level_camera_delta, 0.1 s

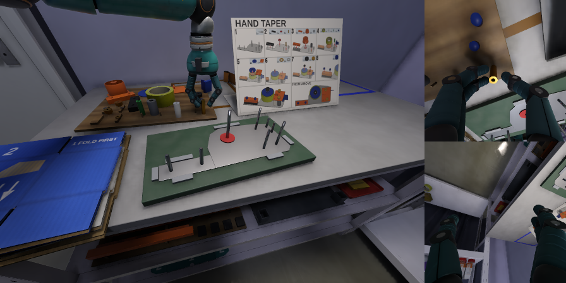R 331 -22 6, 26 94 22, -66 0 75, 126, tips 0 -75 146, 12 74 147, -12 74 147. L -26 200 443, 1 100 -1, 98 -1 -22, 20, tips 0 19 145, 12 -19 146, -12 -18 147. Base. Head 28 40. Camera 253, 0 64 77, 100 0 0

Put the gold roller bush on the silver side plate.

R500500500 L500506500500500500500t500500500i500500500m500500499 B500500500 E500500
